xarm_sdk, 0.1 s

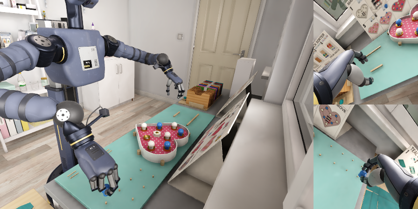R 549 -433 83, 0 0 -100, 99 -17 0, 17, tips 15 31 125, 24 63 126, 7 63 126, -10 40 63, -21 40 56. L 521 245 142, 0 0 -100, -99 16 0, 56, tips 15 -11 124, 24 -82 126, 6 -82 125, -10 -40 66, -22 -39 59. Base. Camera 804 -716 489, -35 85 -39, 92 40 6
right.set_servo_cartesian([549.3, -433.5, 82.6, -179.9, 0.0, 80.4])
right.set_gripper_position(152)
right.move_thumb(15.3, 30.6, 124.7)
right.move_index(23.6, 63.0, 125.7)
right.move_middle(6.5, 62.6, 125.8)
right.move_ring(-9.9, 39.8, 62.7)
right.move_little(-21.1, 39.6, 56.5)
left.set_servo_cartesian([521.3, 244.6, 142.0, 179.9, 0.2, -99.4])
left.set_gripper_position(495)
left.move_thumb(15.4, -11.2, 124.3)
left.move_index(23.6, -81.9, 125.6)
left.move_middle(6.4, -82.4, 125.4)
left.move_ring(-10.2, -40.4, 66.0)
left.move_little(-21.6, -38.6, 59.2)
base.move(0.0, 0.0, 0.0)

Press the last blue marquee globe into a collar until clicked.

right.set_servo_cartesian([547.3, -403.0, 114.0, -179.9, 0.0, 80.4])
right.set_gripper_position(21)
right.move_thumb(15.9, 40.3, 122.4)
right.move_index(22.7, 58.0, 123.7)
right.move_middle(5.5, 55.8, 122.7)
right.move_ring(-9.9, 39.8, 60.0)
right.move_little(-20.6, 40.1, 54.5)
left.set_servo_cartesian([521.2, 244.8, 142.0, 179.9, 0.2, -99.4])
left.set_gripper_position(494)
left.move_thumb(15.5, -11.3, 124.3)
left.move_index(24.1, -81.9, 125.6)
left.move_middle(6.3, -81.8, 125.3)
left.move_ring(-10.2, -40.6, 65.9)
left.move_little(-21.0, -38.7, 59.4)
